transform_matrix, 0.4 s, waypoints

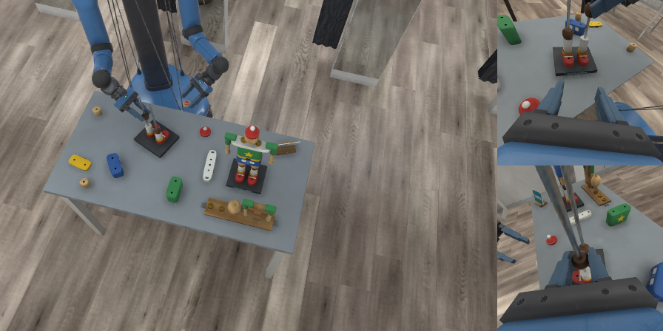R 554 -76 183, 57 60 -56, 72 -69 -1, 32. L 478 122 127, 30 -77 -56, -93 -36 0, 59. Base. Camera 1575 38 1637, -42 16 -89, 26 97 5
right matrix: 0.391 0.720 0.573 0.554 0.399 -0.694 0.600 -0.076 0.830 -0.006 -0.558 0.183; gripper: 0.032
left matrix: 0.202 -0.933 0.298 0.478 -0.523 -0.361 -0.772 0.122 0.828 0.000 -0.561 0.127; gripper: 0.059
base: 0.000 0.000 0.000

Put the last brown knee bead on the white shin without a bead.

right matrix: 0.385 0.717 0.581 0.554 0.400 -0.697 0.595 -0.076 0.832 0.004 -0.555 0.131; gripper: 0.000
left matrix: 0.196 -0.936 0.293 0.478 -0.521 -0.353 -0.777 0.121 0.831 0.000 -0.557 0.127
